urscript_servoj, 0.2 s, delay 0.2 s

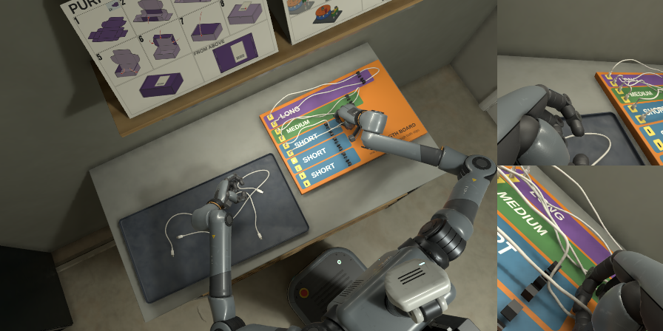R joints 11 74 -30 107 43 -49 46, 572 -399 34, -1 1 -100, 100 -9 -1, 0, tips 17 41 108, 24 50 109, 6 44 67, -13 42 59. L joints 37 49 -35 97 90 -55 34, 599 79 114, -35 -68 -64, -93 32 18, 9, tips 17 -28 107, 26 -65 109, 6 -44 75, -13 -40 67. Torso joints 649. Base. Camera 286 218 1508, 25 -14 -96, -63 -77 -5
servoj([0.1940, 1.2917, -0.5185, 1.8745, 0.7573, -0.8528, 0.8071]) # right
rq_move(255) # right
set_thumb([0.017, 0.041, 0.108]) # right
set_index([0.024, 0.050, 0.109]) # right
set_middle([0.006, 0.044, 0.067]) # right
set_ring([-0.013, 0.042, 0.059]) # right
servoj([0.6413, 0.8525, -0.6082, 1.6955, 1.5710, -0.9584, 0.5985]) # left
rq_move(230) # left
set_thumb([0.017, -0.028, 0.107]) # left
set_index([0.026, -0.065, 0.109]) # left
set_middle([0.006, -0.044, 0.075]) # left
set_ring([-0.013, -0.040, 0.067]) # left
set_torso([0.649])
set_base([0.000, 0.000, 0.0000])

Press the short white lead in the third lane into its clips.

servoj([0.1971, 1.3008, -0.5187, 1.8643, 0.7912, -0.8308, 0.7600]) # right
set_thumb([0.018, 0.045, 0.106]) # right
set_index([0.024, 0.046, 0.106]) # right
set_ring([-0.013, 0.042, 0.060]) # right
servoj([0.6417, 0.8525, -0.6089, 1.6967, 1.5697, -0.9582, 0.6003]) # left
set_index([0.025, -0.065, 0.109]) # left
set_base([0.000, 0.000, 0.0002])
